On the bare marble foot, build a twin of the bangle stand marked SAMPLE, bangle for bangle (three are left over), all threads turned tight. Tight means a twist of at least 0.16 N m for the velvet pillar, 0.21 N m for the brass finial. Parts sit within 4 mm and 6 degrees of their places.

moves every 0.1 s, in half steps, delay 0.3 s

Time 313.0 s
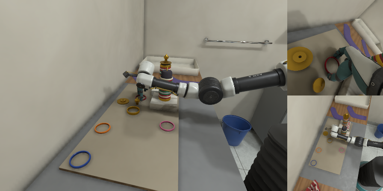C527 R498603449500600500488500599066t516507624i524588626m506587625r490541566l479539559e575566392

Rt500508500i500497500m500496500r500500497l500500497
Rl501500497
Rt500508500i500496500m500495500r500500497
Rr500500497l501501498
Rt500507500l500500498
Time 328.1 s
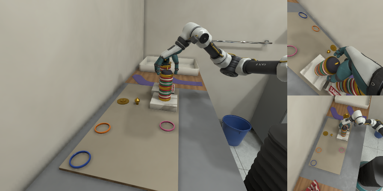C527 R532558432500600500400500498076t515501624i524592625m506592626r490541565l479539559e624552444

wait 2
R503474488500504500500
R505456476496510500500
R498460452488520501500
R485486437482528501500
R463510436484532501500
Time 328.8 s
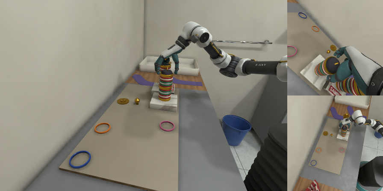C527 R533556431500600499400500499076t515501624i524592625m506592626r490540566l479539560e623553444

R447520444488532503500
R428524463494534500500
R417526486504536498500
R408532510512536495500
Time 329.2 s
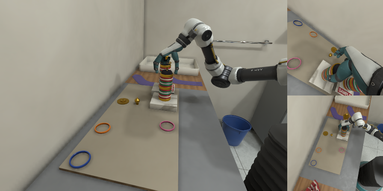C527 R528554421498599490401499516076t515501624i524592625m506592626r490540566l479539560e609564434

R411538530518534493500
R420546542518530493500
R430552539516524493500
R451544526512516495500
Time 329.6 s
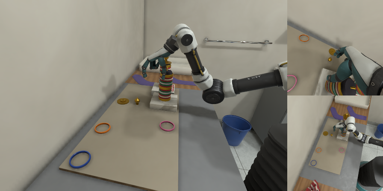C527 R510561420497600493409500540076t515501624i524592625m506592626r490540566l479539560e584573403

R477524513
hold
hold
R502496500
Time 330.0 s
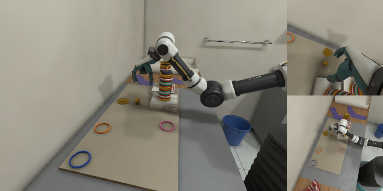C527 R500569425501600499414501551076t515501624i524593625m506592626r490540566l479539560e580571396

B500499501
B497493507
B493483518
B489472530
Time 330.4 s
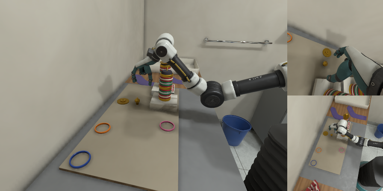C527 R500569426500600500414500551076t515501624i524593625m506592626r490540566l479539560e580571395

B487465538
B486461541
B486462540
B488468533
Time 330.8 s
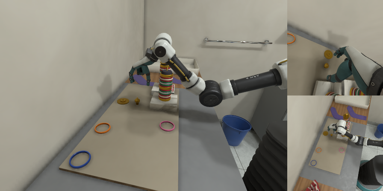C527 R497569424500600500411500546076t515501624i524593625m506592626r490540566l479539560e579571398

B492479523
hold
hold
hold
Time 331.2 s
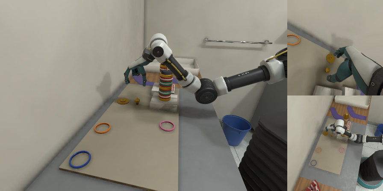C527 R492570422500600500407500536076t515501624i524593625m506592626r490540566l479539560e575571403

hold
hold
hold
hold
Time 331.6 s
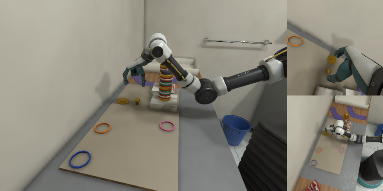C527 R491569419500600501406500535076t515501624i524593625m506592626r490540566l479539560e574571404

hold
hold
R485506515500506500500t500496500i500504500m500505500
R464522532500514500500
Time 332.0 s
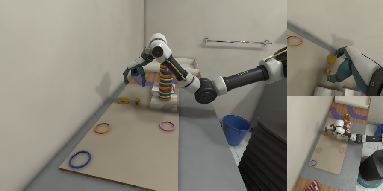C527 R491569421500600500406500535076t515501624i524593625m506592626r490540566l479539560e575571404

R448548547500524500500
R442566551500530502500
R443570555500530502500
R445560559500528502500
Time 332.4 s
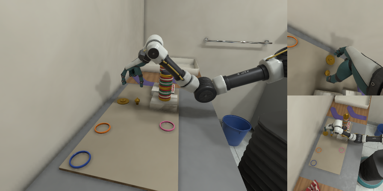C527 R487572424501600500408500540084t515498624i524596626m506597626r490540566l479539560e574570404

R454554552502522502500
R468558540502518502500
R481550523502512502500
hold
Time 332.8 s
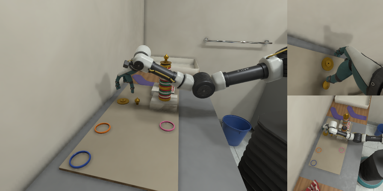C527 R475586436501600499418501558085t515497624i524596625m506597626r490540566l479539560e569561403

R500504500
hold
hold
hold
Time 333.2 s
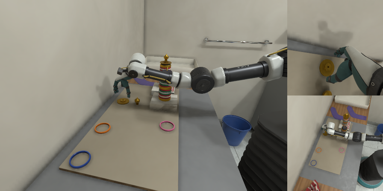C527 R472593439500600500421500562085t515497624i524596625m506597626r490540566l479539560e568557402

hold
hold
R506496500
hold
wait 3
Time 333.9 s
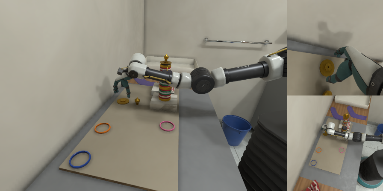C527 R472593439500600500421500562085t515497624i524596625m506597626r490540566l479539560e568558402

Rt500499500i499502500m499494499
Rt500496500i496505500m498472492
Rt500493500i493507499m499452470
Rt500492499i493506498m501456455
Ri495504499
Rm501493481
